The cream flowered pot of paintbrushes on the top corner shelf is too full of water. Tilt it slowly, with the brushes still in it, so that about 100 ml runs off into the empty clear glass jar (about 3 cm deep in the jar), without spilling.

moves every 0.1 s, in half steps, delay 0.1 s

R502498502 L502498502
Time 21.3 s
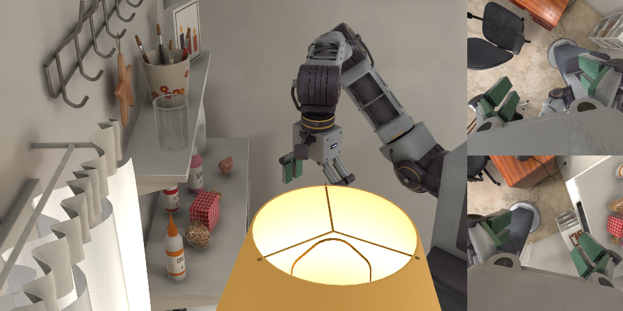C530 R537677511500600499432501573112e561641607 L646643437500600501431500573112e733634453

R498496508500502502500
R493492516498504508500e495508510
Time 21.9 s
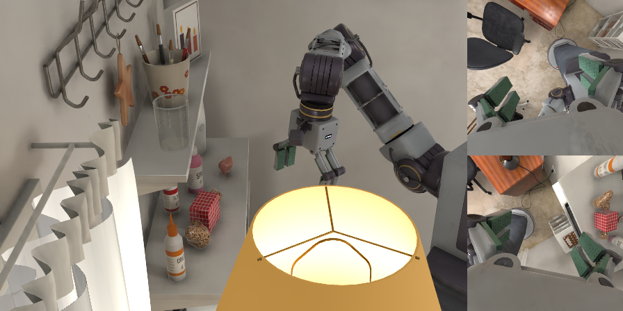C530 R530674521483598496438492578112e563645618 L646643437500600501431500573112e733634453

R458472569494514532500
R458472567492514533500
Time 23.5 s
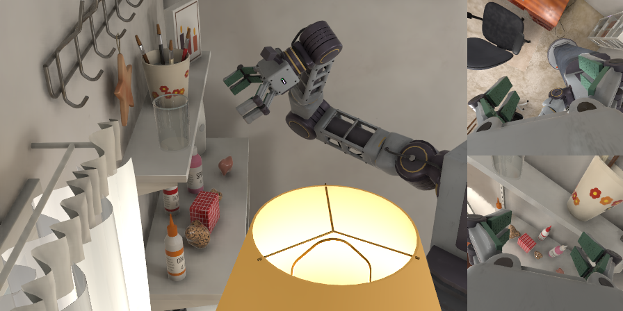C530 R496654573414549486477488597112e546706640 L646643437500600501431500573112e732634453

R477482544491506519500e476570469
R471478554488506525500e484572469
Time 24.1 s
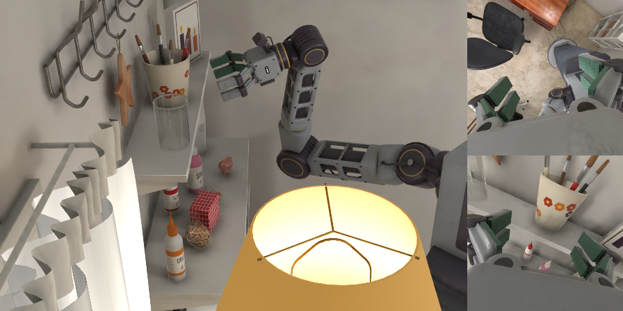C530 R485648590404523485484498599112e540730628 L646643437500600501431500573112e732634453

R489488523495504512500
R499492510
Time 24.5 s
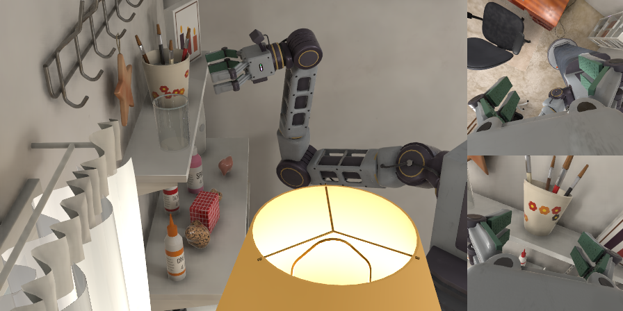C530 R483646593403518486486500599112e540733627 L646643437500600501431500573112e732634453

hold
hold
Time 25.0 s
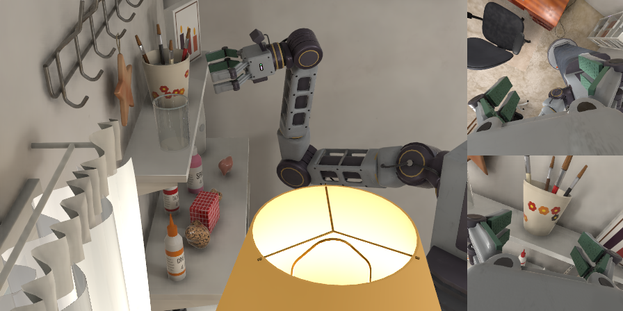C530 R483646593403518486486500599112e540733627 L646643437500600501431500573112e732634453

L506498500
hold
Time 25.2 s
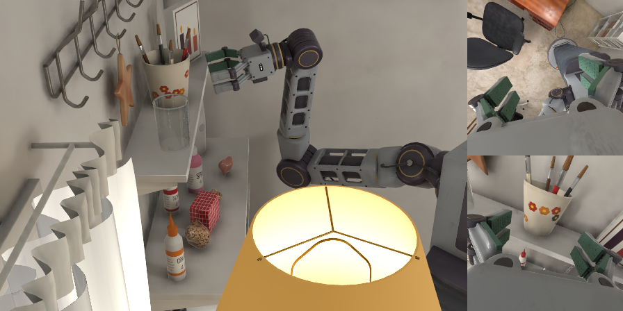C530 R483646592403518486486500599112e540732627 L645643437500600501431500573112e732634453

hold
hold
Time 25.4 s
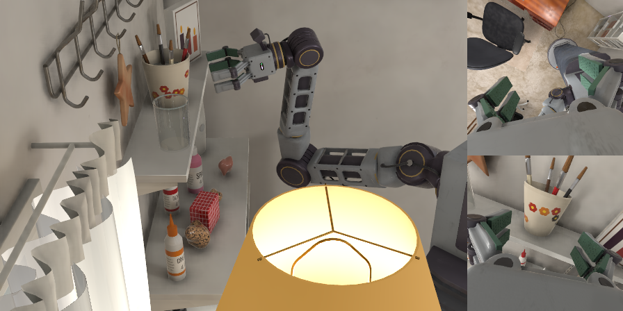C530 R484646592403518486486500599112e540732627 L646643437500600501431500573112e732634453

R490506493
R473514484500498500500
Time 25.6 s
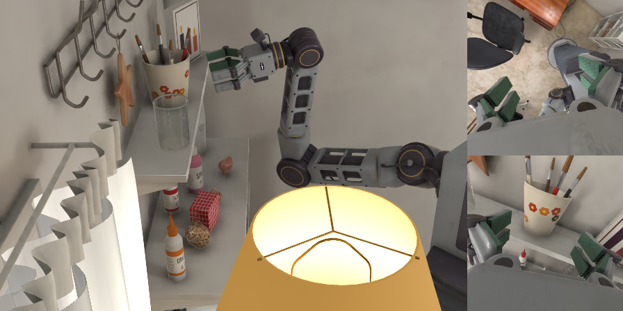C530 R483646592402517486486500599112e540733627 L646643437500600501431500573112e732634453

R453518479
R441516480
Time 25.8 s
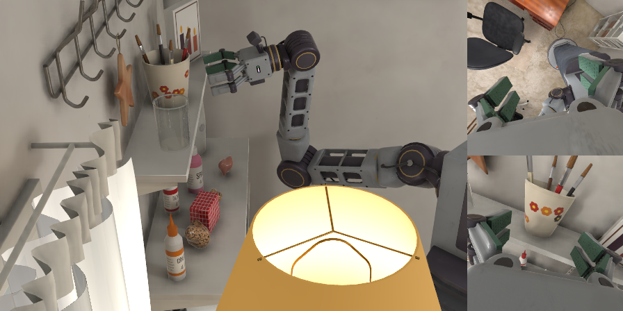C530 R479648590403518485485500599112e540734626 L646643437500600501431500573112e732634453

R437510484
R439504488
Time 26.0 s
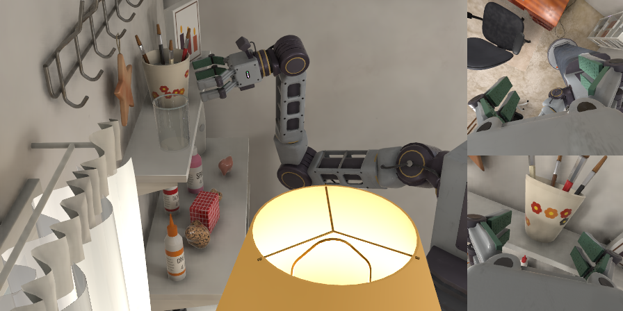C530 R471650588403518485485500599112e540734626 L646643437500600501431500573112e732634453

R447498491
R455496493
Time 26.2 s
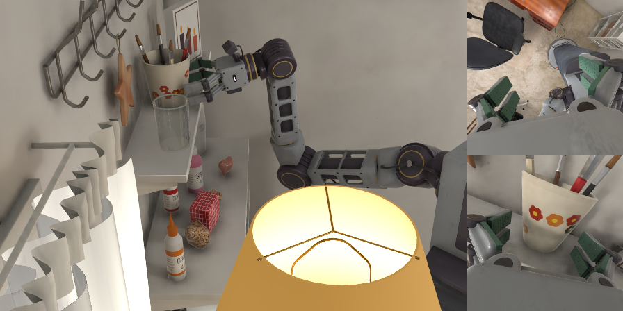C530 R466651587403518485485500599112e540734626 L645643437500600501431500573112e732634453

R466496494
R474494496
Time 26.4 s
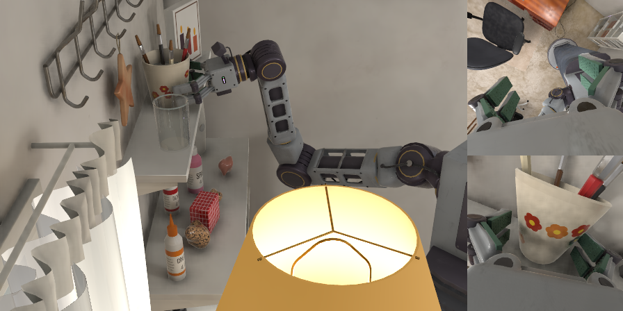C530 R460651586403518486485500599112e540732626 L646643437500600501431500573112e733634453

R484494497
R494496498
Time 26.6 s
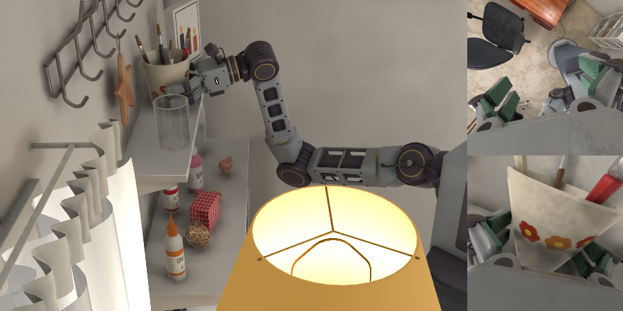C530 R456651585403518485485500599112e540731627 L646643437500600501431500573112e733634453

R500496500
hold
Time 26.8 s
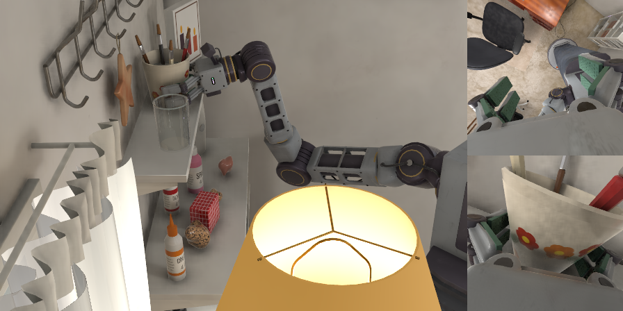C530 R455651585403518485485500599112e540731627 L646643437500600501431500573112e733634453

hold
R506496500500500502468
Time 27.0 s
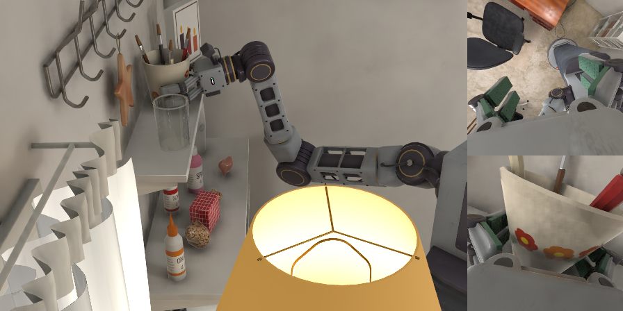C530 R455651585403518485485500599112e540731627 L646643437500600501431500573112e733634453

hold
hold
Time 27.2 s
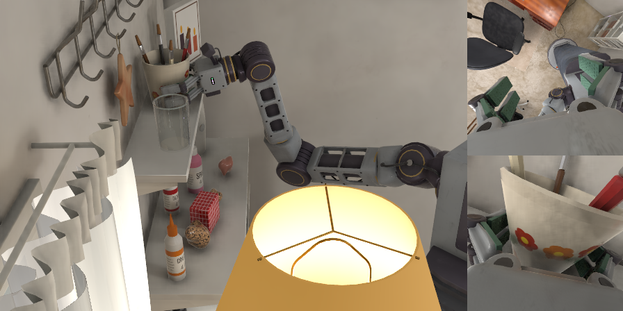C530 R455651585403517485485500599110e540731626 L646643437500600501431500573112e733634453

hold
hold
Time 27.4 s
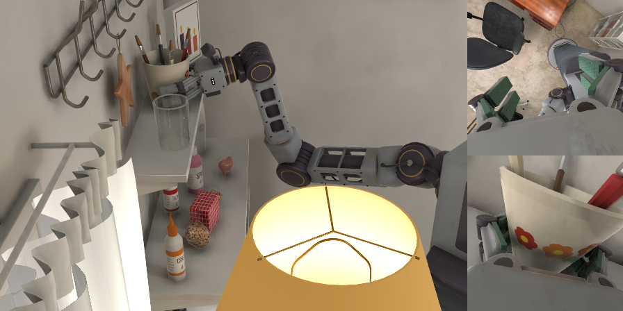C530 R455651586403517485485500599098e540731626 L646643437500600501431500573112e732634453

hold
hold
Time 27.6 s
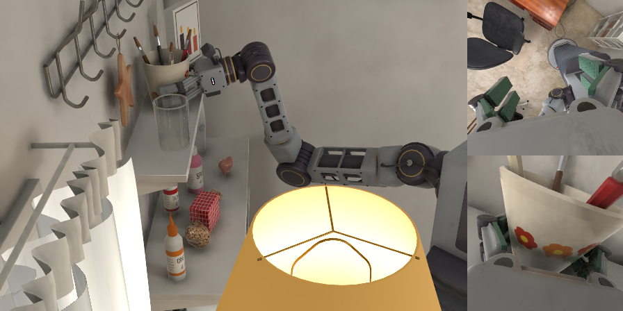C530 R455651585403517485485500599098e540731627 L646643437500600501431500573112e732634453

hold
R504494500
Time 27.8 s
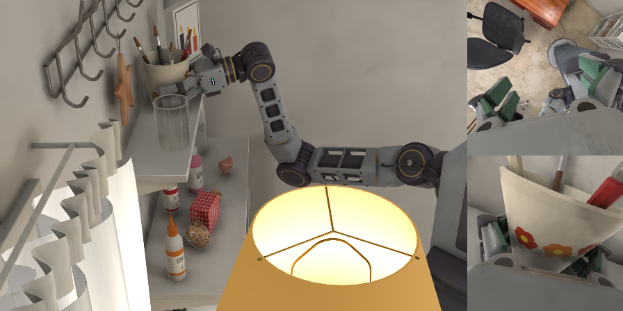C530 R455651585403517485485500599098e540731627 L646643437500600501431500573112e732634453

R506490498
R510482497e503480514
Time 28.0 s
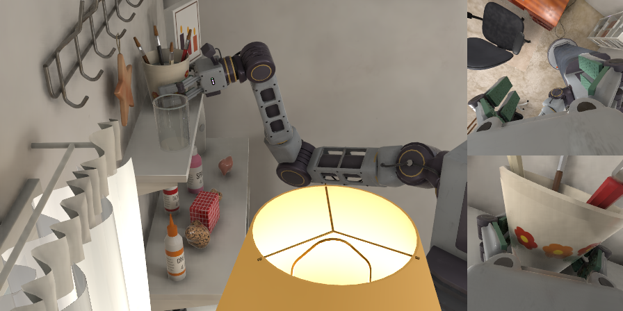C530 R455651585403517485485500599098e540731627 L646643437500600501431500573112e732634453

R514472495e503470518
R522464493500500500500e501464516
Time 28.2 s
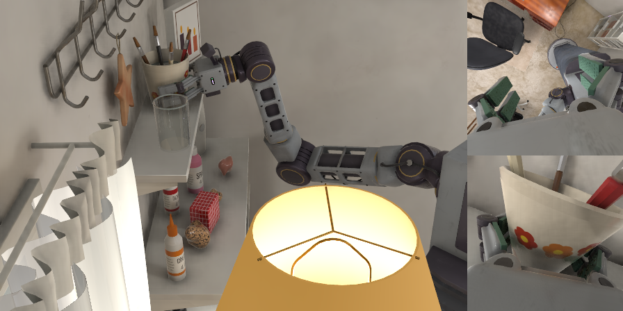C530 R455650585403517486485500599098e540728629 L645643437500600501431500573112e733634453

R529460484502498500500
R537458476504496498500
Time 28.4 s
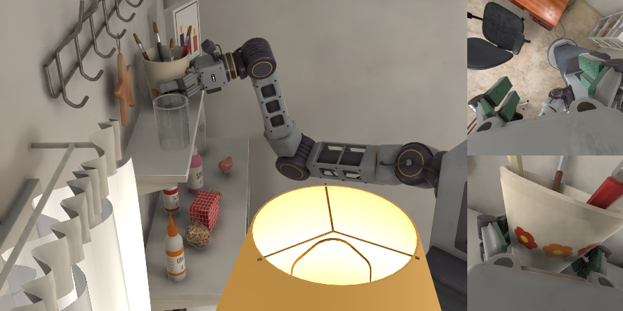C530 R457647584403518485485500599098e540724630 L645643437500600501431500573112e733634453

R538464470506496494500
R534472470508496494500
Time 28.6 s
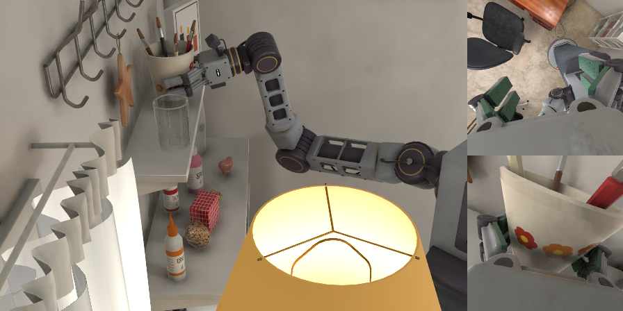C530 R460643581403520484484498599098e541716634 L646643437500600501431500573112e733634453

R528480472508496494500
R526482474508494494500
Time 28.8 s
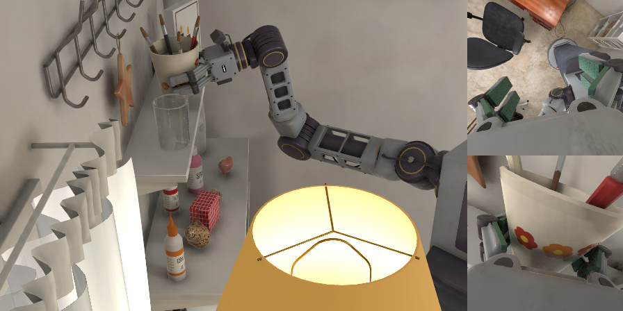C530 R464641577404523484483496598098e544709638 L646643437500600501431500573112e733634453

R527484476508494494500
R528484474508494494500e548420537
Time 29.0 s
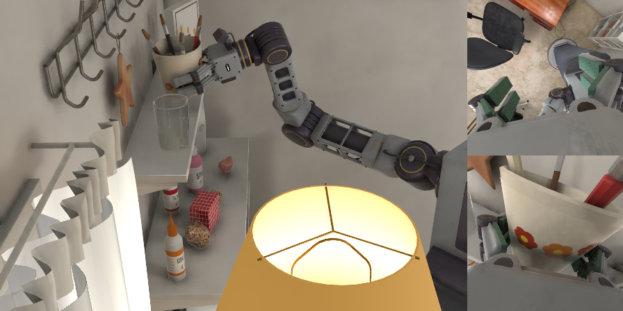C530 R465640575405525483481494598098e547704641 L645643437500600501431500573112e733634453

R530484472508494494500e537430520
R534486464509494491500e539422514
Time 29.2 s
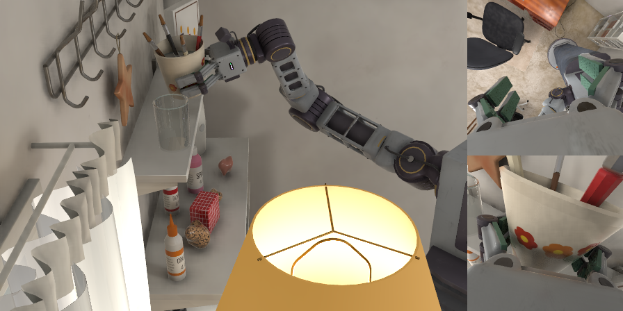C530 R468639571406529482479491597098e554692646 L646643437500600501431500573112e733634453

R535484456511494489500
R537482452513492489500
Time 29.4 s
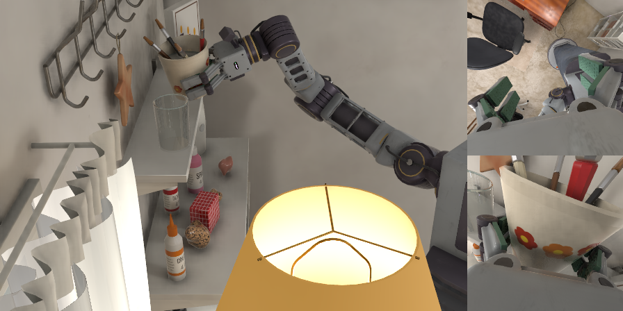C530 R470639569407532482477489597098e556687646 L646643437500600500431500573112e733634453

R537486452513490487500
R533488456511492489500
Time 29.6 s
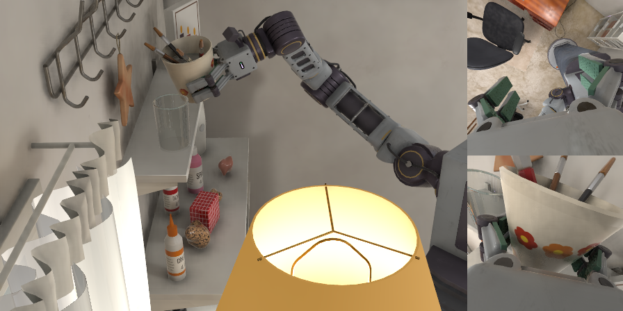C530 R475637562410538481473483595098e561674645 L646643437500600501431500573112e733634453

R526488462511492491500
R518488471509494491500
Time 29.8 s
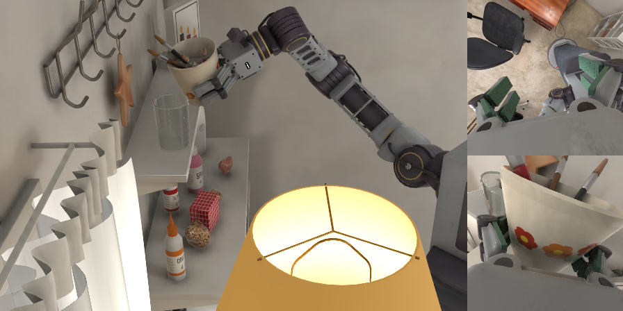C530 R477637558411542481471481594098e563670644 L646643437500600501431500573112e733634453

R514490475508496494500
R511492481504496496500
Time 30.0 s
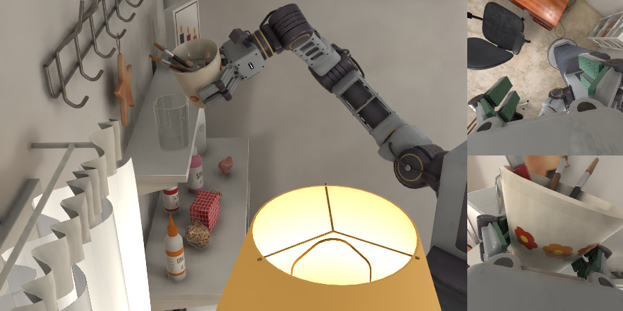C530 R479637554414547480467478592098e564664641 L646643437500600501431500573112e732634453

R507492488502496498500
hold
